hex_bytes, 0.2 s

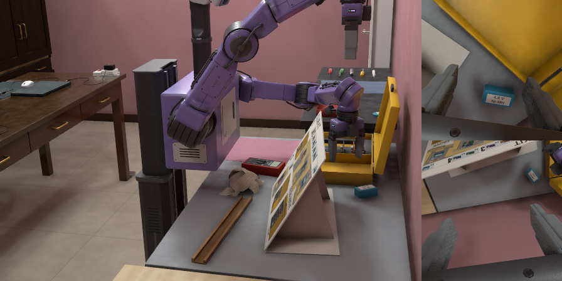R 353 268 1459, 0 100 0, 26 0 97, 94. L 403 646 1691, -1 100 1, 96 0 30, 83. Base. Camera 756, -1 32 95, 100 4 0

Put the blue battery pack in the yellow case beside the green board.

80080080080080080000064D81F83880C7F18CB1D5800800800
